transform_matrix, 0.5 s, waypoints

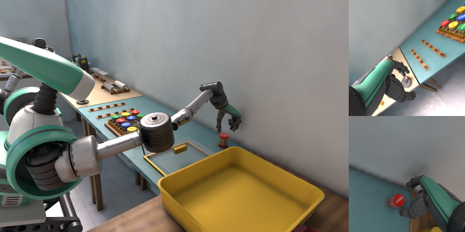R 807 -187 90, 0 0 -100, 98 -19 0, 53, tips 15 13 124, 24 80 125, 6 81 125, -10 41 66, -21 39 60. L 314 569 187, -1 0 -100, -100 0 1, 54, tips 15 -12 125, 24 -81 126, 6 -81 125, -10 -40 66, -21 -39 60. Base. Camera 81 -819 541, 53 75 -39, 83 -56 4
right matrix: 0.191 0.982 -0.002 0.807 0.982 -0.191 0.002 -0.187 0.002 -0.002 -1.000 0.090; gripper: 0.053; thumb: 0.015 0.013 0.124; index: 0.024 0.080 0.125; middle: 0.006 0.081 0.125; ring: -0.010 0.041 0.066; little: -0.021 0.039 0.060
left matrix: 0.000 -1.000 -0.008 0.314 -1.000 0.000 0.002 0.569 -0.002 0.008 -1.000 0.187; gripper: 0.054; thumb: 0.015 -0.012 0.125; index: 0.024 -0.081 0.126; middle: 0.006 -0.081 0.125; ring: -0.010 -0.040 0.066; little: -0.021 -0.039 0.060
base: 0.000 0.000 0.000

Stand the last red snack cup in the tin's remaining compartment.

right matrix: 0.190 0.982 0.001 0.806 0.982 -0.190 0.001 -0.185 0.001 0.001 -1.000 0.072; middle: 0.006 0.080 0.125; ring: -0.010 0.040 0.065
left matrix: -0.001 -1.000 -0.008 0.314 -1.000 0.001 0.002 0.569 -0.002 0.008 -1.000 0.187; gripper: 0.055; index: 0.024 -0.082 0.126; ring: -0.010 -0.040 0.065; little: -0.021 -0.039 0.059
